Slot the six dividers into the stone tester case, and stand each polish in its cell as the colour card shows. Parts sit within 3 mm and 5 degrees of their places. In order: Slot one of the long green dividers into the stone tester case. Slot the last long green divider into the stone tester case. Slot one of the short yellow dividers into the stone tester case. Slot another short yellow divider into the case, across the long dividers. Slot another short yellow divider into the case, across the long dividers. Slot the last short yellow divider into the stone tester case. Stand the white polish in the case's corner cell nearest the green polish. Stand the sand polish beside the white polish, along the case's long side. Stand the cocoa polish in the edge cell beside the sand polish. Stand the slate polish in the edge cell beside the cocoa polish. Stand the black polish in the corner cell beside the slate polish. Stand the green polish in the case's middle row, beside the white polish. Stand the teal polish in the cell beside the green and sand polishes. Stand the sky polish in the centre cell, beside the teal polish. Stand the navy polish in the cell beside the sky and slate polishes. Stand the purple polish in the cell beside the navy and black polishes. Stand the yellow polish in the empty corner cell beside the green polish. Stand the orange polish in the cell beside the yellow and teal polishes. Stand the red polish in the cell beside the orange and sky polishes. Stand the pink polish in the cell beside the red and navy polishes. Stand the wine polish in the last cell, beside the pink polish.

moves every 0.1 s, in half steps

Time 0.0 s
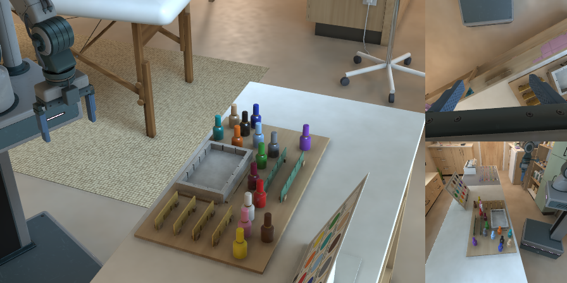C534 R413696553500600500574500568110e362577593

hold
B503500504
B510500515
B520501530
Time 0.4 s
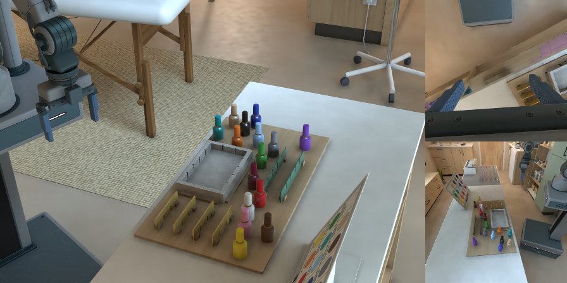C534 R416696553500600500572500569110e364577592

B530501546
R503500500 B538502557
B544503566
R501500501 B548503573
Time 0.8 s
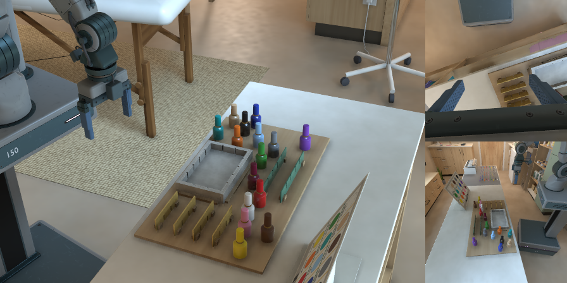C534 R438696557500600500559500581110e378577587

B550504575
B550504574
R501500501 B548503570
B543503561
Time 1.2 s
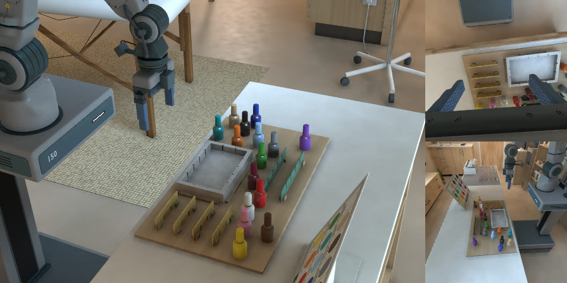C534 R465696567499600500541500591110e400577584

B536502553
R497500500 B527501541
B518501525
B508501512
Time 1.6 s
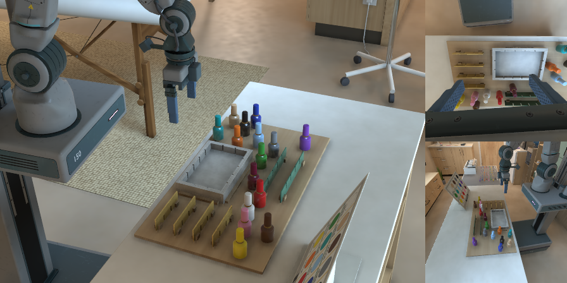C534 R477696574499600500530500595110e413577584

R497498497
hold
hold
hold
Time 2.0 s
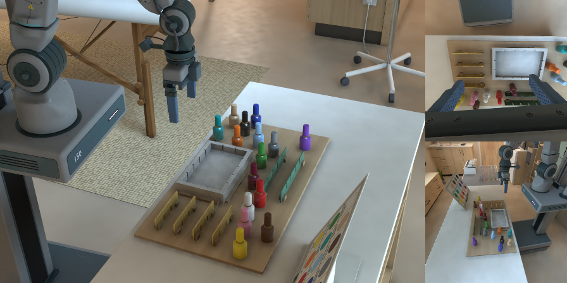C534 R477696574500600500530500595110e413577584

hold
R500500500
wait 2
R518502502500488500460 B500500500
R541506506500474500460
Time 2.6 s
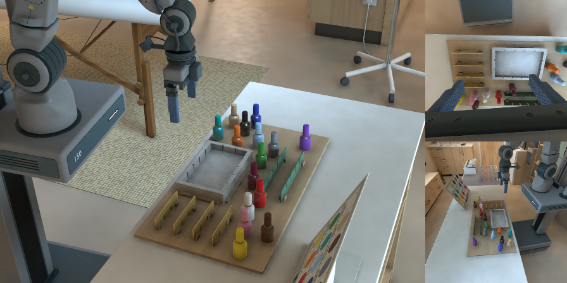C534 R478696574500600500527500596108e414578583

R575512507500456500460
R602514510500438500460
R617516512500428500460
R620518514500426500475
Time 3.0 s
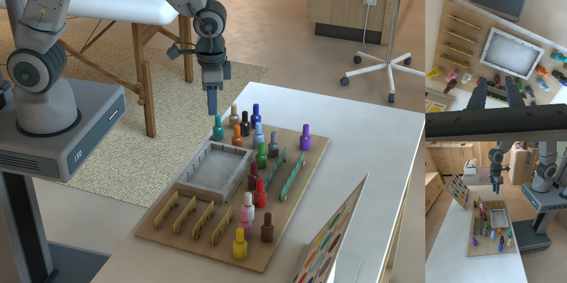C534 R497699576499600500487500599029e430584580

R620518514499426499500
R621518513500426497500
R621524513500426497500
R620536512501428499500
